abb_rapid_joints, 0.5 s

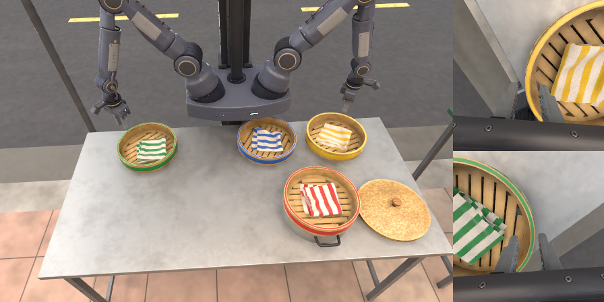R joints 94 22 22 118 147 -25 -11, 143 -526 860, 0 0 -100, -58 -81 0, 28. L joints 76 21 -8 124 1 15 -25, 99 501 848, 0 0 -100, 86 -51 0, 30. Torso joints 565. Base. Camera 1144 -93 1796, -65 2 -76, 6 100 -2
T_ROB_R: MoveAbsJ [94.1,22.4,22.4,117.9,146.8,-25.2,-10.7], vmax, fine, tool0;
T_ROB_R: g_MoveTo 28.1;
T_ROB_L: MoveAbsJ [76.0,21.0,-7.7,124.0,1.2,15.2,-24.6], vmax, fine, tool0;
T_ROB_L: g_MoveTo 30.3;
Set_torso [565.2];
Set_base [0.0,0.0,0.0];

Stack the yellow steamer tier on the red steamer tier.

T_ROB_R: MoveAbsJ [93.9,22.4,22.3,118.0,146.6,-25.1,-10.5], vmax, fine, tool0;
T_ROB_L: MoveAbsJ [77.1,23.6,-6.9,123.5,1.7,13.2,-25.4], vmax, fine, tool0;
T_ROB_L: g_MoveTo 27.3;
Set_base [0.0,0.1,0.0];
